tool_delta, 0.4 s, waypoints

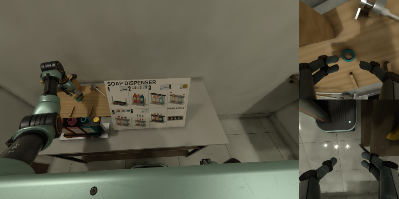R 299 727 20, 0 100 0, -5 0 100, 59, tips 0 -39 145, 12 38 146, -12 38 146. L -485 626 452, -2 100 1, 93 2 -37, 44, tips 0 31 129, 12 -30 130, -12 -30 131. Base. Camera 1475, 0 83 56, 100 0 0

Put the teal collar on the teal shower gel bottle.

R500500500500500500501t500500500i500501500m500501500 L500499546500500501501t500500500i500500500m500500500 B500500500
